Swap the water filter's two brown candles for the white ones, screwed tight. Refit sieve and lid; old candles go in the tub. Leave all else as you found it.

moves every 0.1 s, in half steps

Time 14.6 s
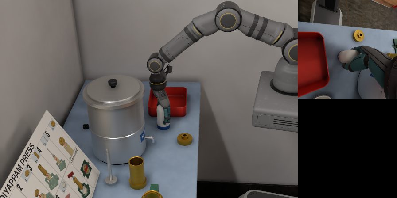C532 R501743619471585543545552427052t514537603i519603598m504601603e563644610

hold
Rt499505498i501505496m500508497
Rt494482502i501507494m500515492
Rt493482502i502506496m500515492
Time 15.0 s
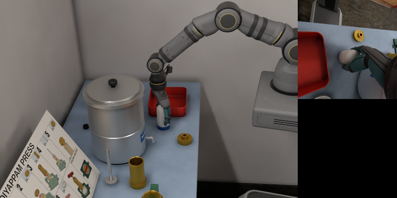C532 R501743619471586543545552427064t512531604i519606595m504610599e563644610

Rt493481502i502506496m500513492
R501500502t499493500i501506495m500504498
Rt503503500i500504497m500499501
Rt505508499i500502498
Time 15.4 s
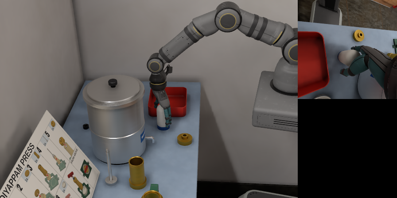C532 R501743619471586543545552427080t510521605i520611592m503617596e563644610

Rt504508500
Rm500499501
Rt501504499
hold
Rt500500499
Rt500500499
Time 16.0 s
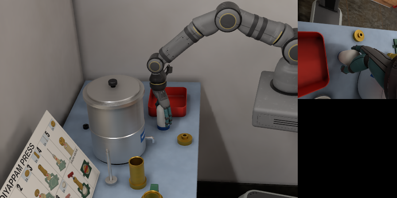C532 R501743619471586543545552427072t513529604i521612591m503615597e563644610

R501494502t500501499
R501472502t501503499
R501442502
R500410500
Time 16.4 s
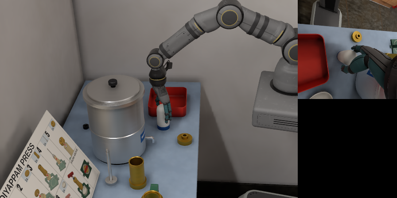C532 R501737619471585543545552427069t513531603i521612591m503615597e564641610

R500392500t500500501e530444488
R501398502t500499501
R501420502
R501456502t500498500
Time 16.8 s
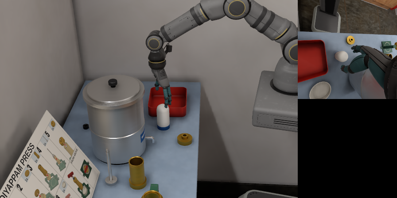C532 R501719619471585543545552427070t513530604i521612591m503615597e569632608

R501482502
hold
hold
R497480497499512503500t499485501i498483510m500479507
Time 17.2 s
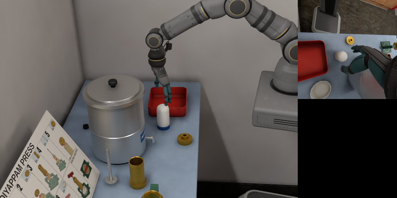C532 R501718619471586543544552427071t513529604i521611591m503615597e570631608

R491458492497526505500t499479501i497464515m500466508
R483430487492550509500i497463513m500466507
R477410482487570513500t500489500i499474506m500480502
R473396481482588514500i500492501m500489500
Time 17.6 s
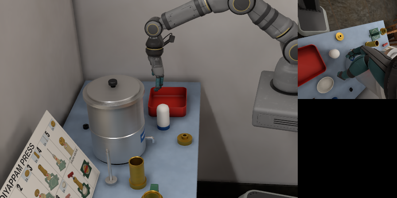C532 R498705617481586547513549414054t512509605i518573606m504579605e573627607

R472390479477596514500i500496500m500495500
R468396479470600512500m500495500
R463404476463600510500m500495500
R457414470459600509500t500505500i500497500m500498500
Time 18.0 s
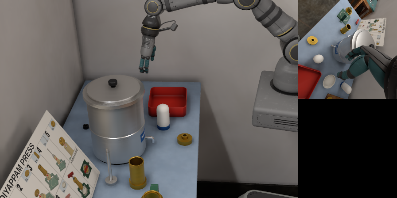C532 R492686612502594534453531417051t513508605i518571606m504572605e577623606

R449424464454598506500t500499500i500499500m500498500
R440440456449594504500t500504500i500497500m500498500
R433456450444592501500t500498500i500501500
R425472442439588501500i500501500m500499500
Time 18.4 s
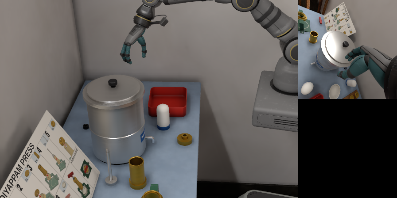C532 R481675602510599497412507454047t513510605i518570606m504571605e576624606

R421484437437584499500
R421494437439574499500
R426500440444562497500
R443502453458544499500
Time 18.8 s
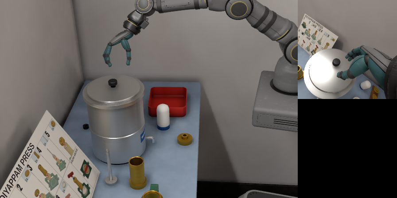C532 R466674589501591458400500496049t512509605i518571606m504571605e570630604

R460502467473528500500
R480500483485514500500
hold
hold
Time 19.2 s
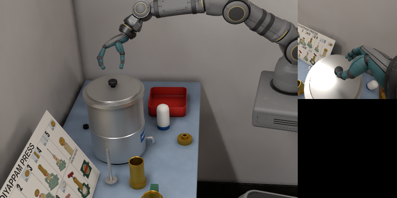C532 R462674585497586450400500506049t512509605i518571606m504571605e568633603

hold
hold
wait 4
R501520496t500504500i500495500m500495500
R499542490
